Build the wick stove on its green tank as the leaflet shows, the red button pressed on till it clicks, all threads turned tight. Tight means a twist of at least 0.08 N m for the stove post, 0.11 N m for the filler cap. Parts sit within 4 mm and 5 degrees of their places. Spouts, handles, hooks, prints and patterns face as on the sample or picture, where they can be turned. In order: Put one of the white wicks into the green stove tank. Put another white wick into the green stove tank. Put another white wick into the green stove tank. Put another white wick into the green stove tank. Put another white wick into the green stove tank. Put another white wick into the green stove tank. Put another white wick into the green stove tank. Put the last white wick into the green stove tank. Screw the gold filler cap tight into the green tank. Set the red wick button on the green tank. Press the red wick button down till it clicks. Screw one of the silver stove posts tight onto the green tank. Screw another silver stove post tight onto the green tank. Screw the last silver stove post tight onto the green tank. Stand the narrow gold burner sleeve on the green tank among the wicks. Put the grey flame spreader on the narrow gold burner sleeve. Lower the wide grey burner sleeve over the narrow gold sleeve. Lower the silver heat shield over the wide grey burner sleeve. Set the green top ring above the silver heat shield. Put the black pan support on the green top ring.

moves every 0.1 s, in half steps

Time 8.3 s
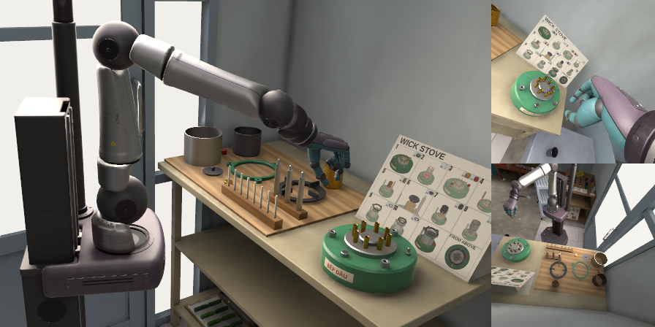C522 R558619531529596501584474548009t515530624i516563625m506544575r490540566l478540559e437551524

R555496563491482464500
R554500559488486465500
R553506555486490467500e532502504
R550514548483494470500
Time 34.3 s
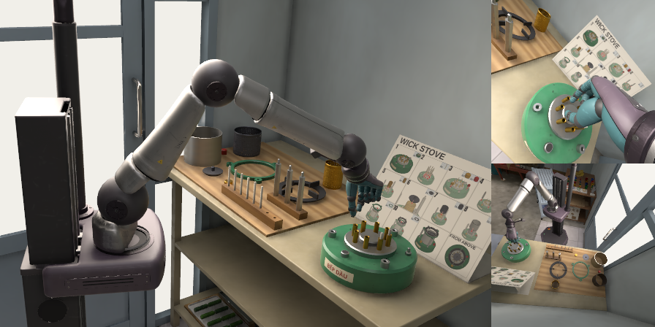C522 R580654564504600504559494580009t515530624i515564625m506543573r490540566l478540559e487566522

R393506604500472500500l501500501
R393506604500472502500
R393506604500472502500
R395506602500472500500
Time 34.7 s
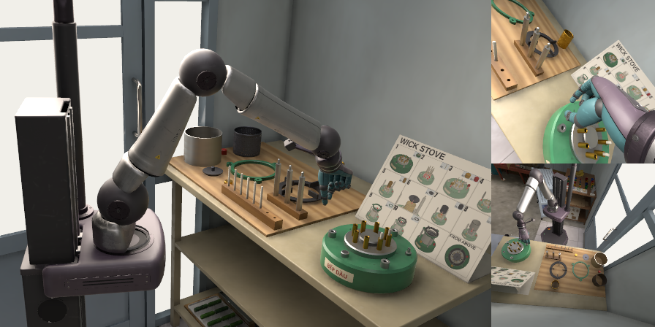C522 R564655581503600505547494588009t515530624i515564625m506543574r490541566l479540559e480562525

R393506604502472500500
R393506602502474500500l500499500
R393506602500474500500
R393508604500472500500
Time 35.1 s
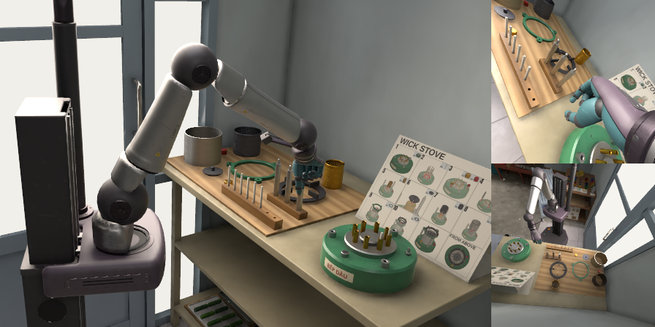C522 R547655597502600506533494594009t515530624i515564625m506543574r490541566l478539559e476560528

R395510604500472500500
R397516601500472500500
R403524591502474500500
R416534578502478500500
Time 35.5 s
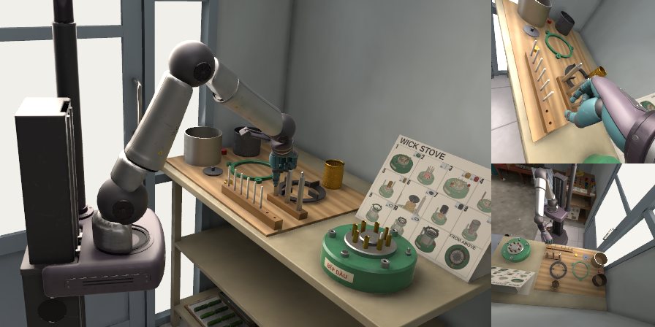C522 R531658614501600505518494598009t515530624i515564625m506543574r490541566l478539559e475560533

R440548556502484500500
R463556532500488500500
R483552513500494500500
R493542503
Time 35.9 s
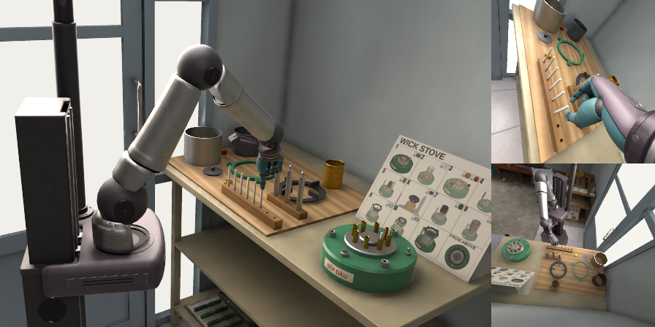C522 R523665621501600506511494599009t515530624i515564625m506543574r490541566l478539559e479563536

hold
R498514498
hold
hold
